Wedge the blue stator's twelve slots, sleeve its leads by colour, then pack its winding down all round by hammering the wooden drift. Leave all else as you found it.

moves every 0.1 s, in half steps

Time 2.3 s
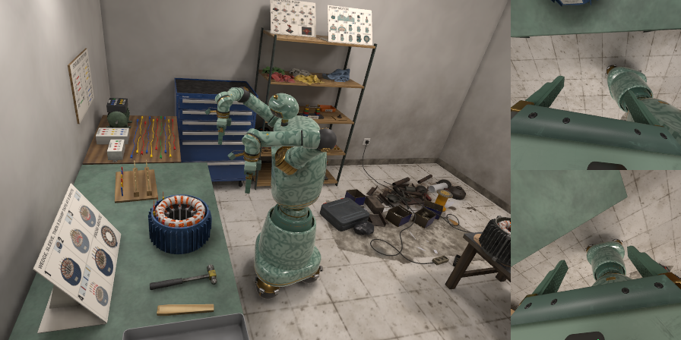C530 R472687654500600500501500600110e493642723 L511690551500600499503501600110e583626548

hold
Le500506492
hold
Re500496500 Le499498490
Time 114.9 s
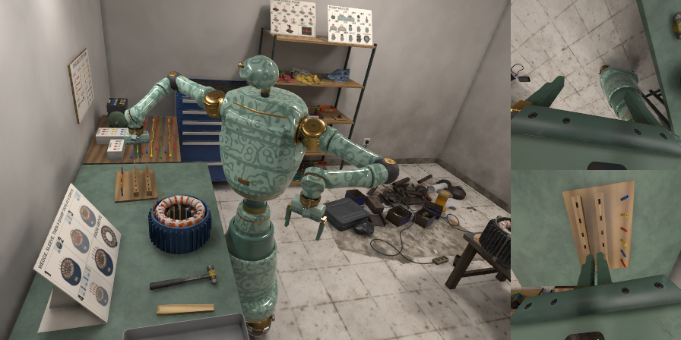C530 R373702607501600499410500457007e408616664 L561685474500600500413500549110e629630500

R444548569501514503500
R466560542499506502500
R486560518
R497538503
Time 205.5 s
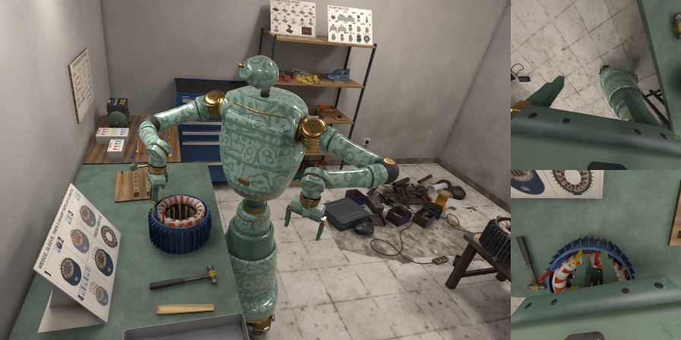C530 R417698517488599493453500588020e395648589 L561686474500600500413500549110e629630500

hold
hold
hold
R501496503
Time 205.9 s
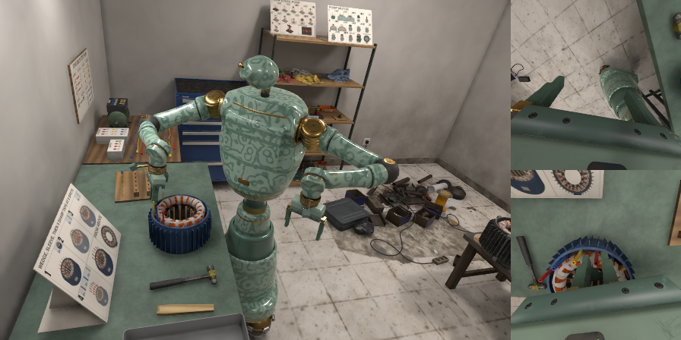C530 R417698517488599493452500588020e395648589 L561686474500600500413500549110e629630500

R501476503
R500458504
R502454525
R505464554
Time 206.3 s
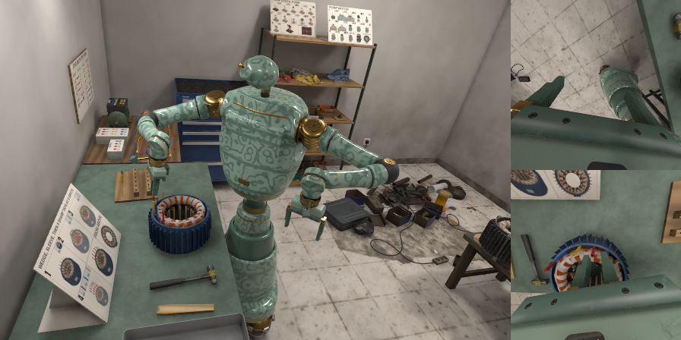C530 R418690521488599493452501588020e394644590 L561686474500600500413500549110e629630500

R501482588501502498500
R493498612501504498500e480488602
R473510621502506501500
R455518618502508501500
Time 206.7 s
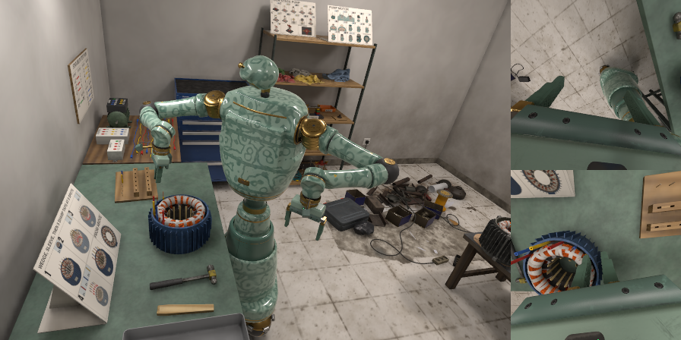C530 R414690544487599493455501589020e389640610 L561686474500600500413500549110e629630500

R438522608502508501500
R425526603500508500500
R419528596500508500500
R414528592502508501500
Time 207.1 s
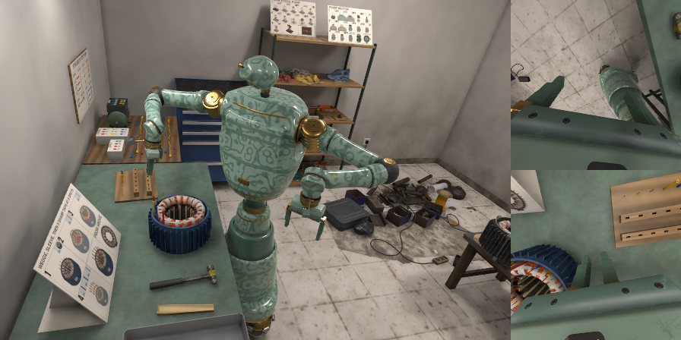C530 R397696565487599494461501592020e392630637 L561685474500600500413500549110e629630500

R412528588502508501500
R412530588500508500500
R414528587500508500500
R414528587499508502500
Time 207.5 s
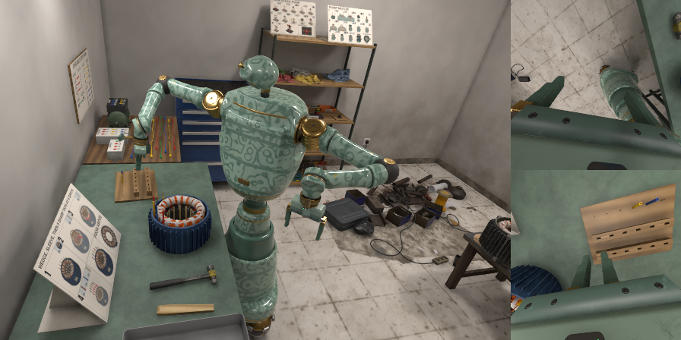C530 R378703584487599495466500594020e398618651 L561686474500600500413500549110e629630500

R412528588499508502500
R412528588499508502500
R412528588500506500500
R415532585502506501500e505506509
